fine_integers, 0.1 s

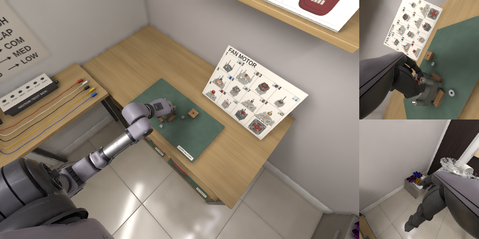R 402 -362 246, 31 13 -94, 38 -92 0, 96, tips 15 -12 123, 26 105 124, 5 106 125, -16 106 122, -40 102 103. L 449 377 105, 26 27 -93, -91 40 -13, 8, tips 14 -31 123, 22 -62 125, 5 -45 63, -12 -42 56, -28 -39 51. Base. Head 43 63. Camera 206 43 833, 33 31 -89, 68 -73 0
40225,-36164,24638,-29688,-5926,-5174,9600,1502,-1198,12309,2592,10542,12444,500,10618,12530,-1610,10618,12174,-3972,10202,10319,44920,37692,10471,-15369,23028,1148,757,1403,-3082,12317,2181,-6207,12458,500,-4471,6261,-1167,-4187,5634,-2753,-3916,5114,0,0,0,7542,11011

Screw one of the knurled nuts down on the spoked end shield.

40259,-36207,24650,-29686,-5929,-5171,9600,1500,-1193,12310,2592,10539,12445,500,10616,12531,-1610,10615,12175,-3972,10200,10320,44973,37652,10472,-20098,19284,2388,768,1400,-3052,12416,2178,-6233,12501,500,-4374,6757,-1167,-4087,6030,-2753,-3816,5412,0,1,0,7540,11012
